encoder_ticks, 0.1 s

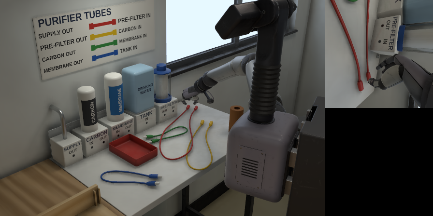R joints 135 59 -4 65 -3 -17 -97, 528 -585 52, 19 -53 -83, 91 41 -6, 18, tips 13 18 104, 13 61 105, 5 36 63, -9 34 56. Torso joints 744. Base. Camera -151 869 767, 45 -79 -42, -87 -49 -1
3585,2722,1999,2784,2013,1858,943,18,13,18,104,13,61,105,5,36,63,-9,34,56,744,0,0,2048

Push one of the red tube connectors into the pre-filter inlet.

3570,2758,2059,2792,1983,1923,917,19,13,17,105,13,61,105,5,36,63,-9,34,56,744,0,0,2048
